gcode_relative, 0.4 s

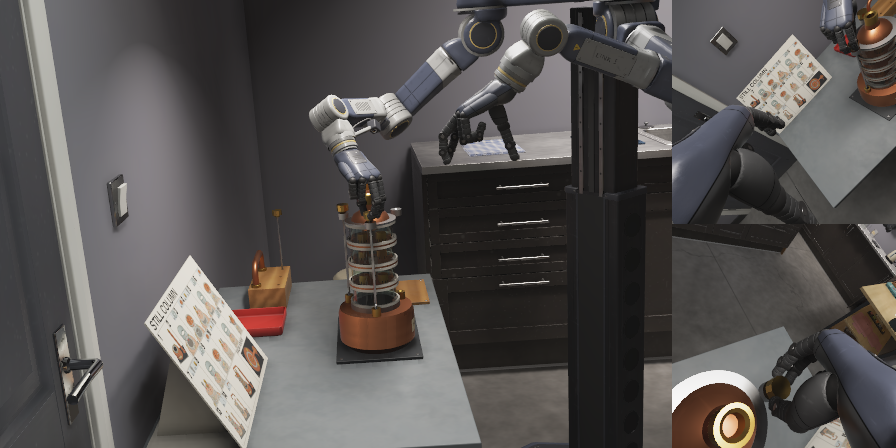R 515 -124 333, 0 0 -100, 4 100 0, 19, tips 14 30 124, 25 64 125, 6 64 125, -9 41 58, -21 40 53. L 514 229 491, 0 0 -100, -64 77 0, 96, tips 15 12 123, 24 -106 124, 6 -106 125, -10 -41 66, -21 -39 60. Base. Camera 1533 1309 753, -53 -81 -24, -83 56 -8

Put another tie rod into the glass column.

T1 G91 G1 X-0.1 Y1.3 Z-0.1 A-0.1 B-0.1 C-47.8 S4.5
T1 M100 (thumb) -0.1 -4.1 2.0
T1 M100 (index) 0.6 2.1 0.7
T1 M100 (middle) 0.1 1.2 0.6
T1 M100 (ring) -0.9 1.2 -2.2
T1 M100 (little) -0.4 1.0 -0.9
